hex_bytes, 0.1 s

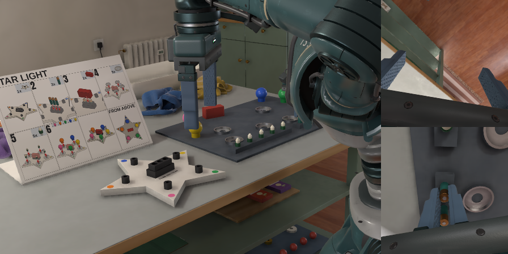R 327 509 1593, 0 100 0, -82 -1 57, 13. L 5 234 777, 0 100 0, -26 0 -97, 110. Base. Camera 562, -2 32 95, 100 5 0

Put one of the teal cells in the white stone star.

800801793800800800FFC800800800800800800000800800800
